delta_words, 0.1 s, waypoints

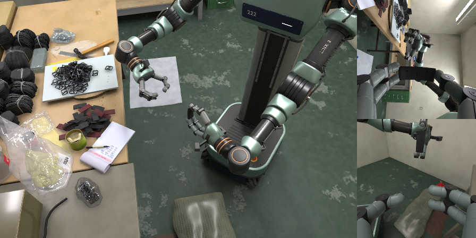R -92 802 728, 63 36 -68, -69 -14 -71, 35, tips 0 -26 129, 12 25 131, -12 25 130. L 23 762 597, -59 1 80, 1 -100 2, 57, tips 0 38 145, 12 -36 147, -12 -36 147. Camera 985, -3 80 60, 100 3 0

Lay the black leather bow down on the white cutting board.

R right 24 up 13 near 24 tipnear 3 cw 1 tipright 4 open 1t500500500i500500500m500500500 L down 1 near 1 close 15t500485497i500512498m500512498
